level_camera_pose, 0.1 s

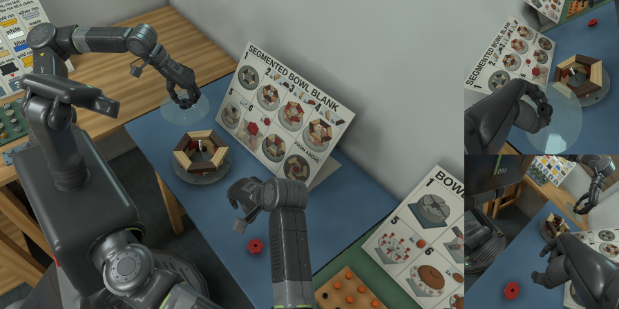R 19 795 432, 0 100 0, -65 0 76, 21, tips 15 22 125, 15 72 125, 7 44 74, -10 40 66, -22 39 59. L -158 778 815, -1 100 1, -97 -1 24, 25, tips 15 -26 124, 24 -65 125, 5 -68 125, -10 -43 56, -22 -42 51. Base. Camera 931, -1 79 61, 100 1 0
R505699358500600500435500576021t500500500i500500500m500500500r500500500l500500500 L461695454499600501403499524025t500500500i500500500m500500500r500500500l500500500 B500500500

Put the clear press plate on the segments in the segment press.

L464694445499600500403499524011t503473490i498515495m500513495r500501500l501500500
